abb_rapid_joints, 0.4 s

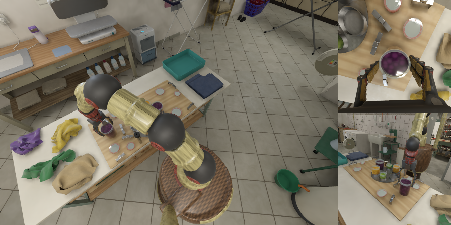R joints -25 40 24 77 0 39 2, 631 279 116, 0 0 -100, -39 92 0, 90. Torso joints 327. Camera 35 155 1003, 42 -31 -85, -59 -80 1
MoveAbsJ [-24.8,39.6,24.4,76.5,0.0,39.3,2.2], vmax, fine, tool0;
g_MoveTo 90.3;
Set_torso [326.7];

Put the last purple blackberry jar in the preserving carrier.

MoveAbsJ [-23.6,34.1,24.3,80.3,0.0,41.0,1.0], vmax, fine, tool0;
g_MoveTo 80.3;
